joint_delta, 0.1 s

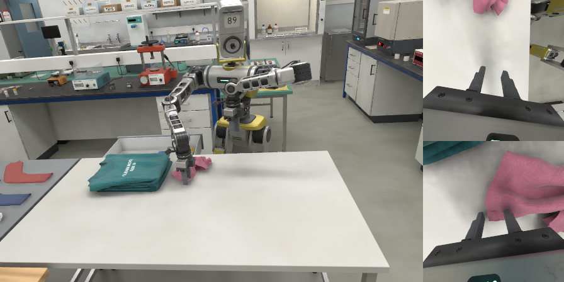R joints 75 2 -93 47 81 -77 122, 546 -27 815, 0 0 -100, -97 -25 0, 41. L joints 114 43 -108 123 -77 80 163, 353 142 1002, 1 1 -100, -100 5 -1, 36. Torso joints 418. Base. Camera 1541 699 1571, -78 -45 -42, -46 88 -8

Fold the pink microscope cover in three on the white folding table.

R496496499494498504498500 L500500500499500500500500
